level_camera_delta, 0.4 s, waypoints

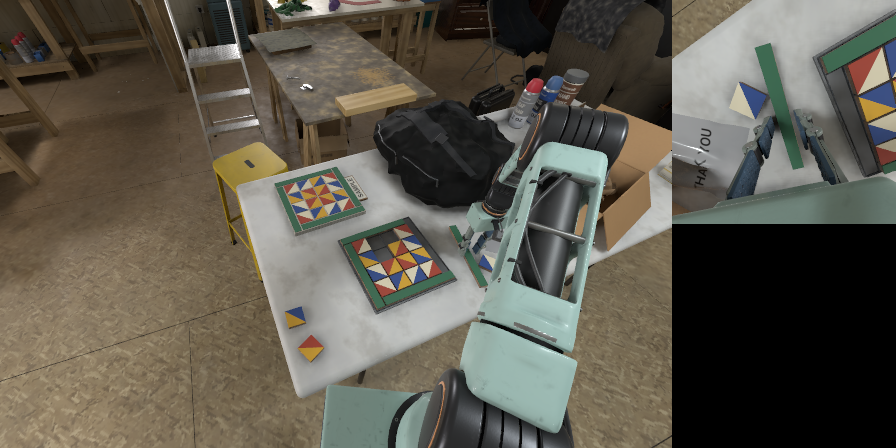R 417 760 537, 0 100 0, -99 0 -16, 37. Base. Camera 799, 0 77 64, 100 0 0

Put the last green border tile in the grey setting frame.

R500510500500500500500 B500500500
